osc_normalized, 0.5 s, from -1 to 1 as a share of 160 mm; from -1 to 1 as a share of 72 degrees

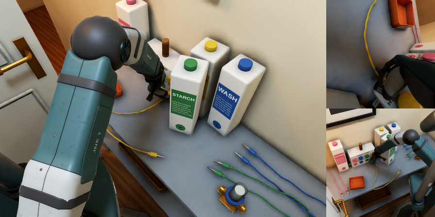R 404 482 31, 57 -19 -80, -41 78 -47, 0, tips 19 39 105, 20 52 107, 7 44 66. Base. Camera 234 -94 760, 16 58 -80, 96 -28 -1

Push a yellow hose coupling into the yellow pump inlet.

[0.035, 0.015, 0.004, -0.001, -0.006, 0.000, 1.00, 0.003, 0.027, -0.017, 0.004, -0.015, -0.013, 0.000, 0.006, -0.008, 0.000, 0.000, 0.000]
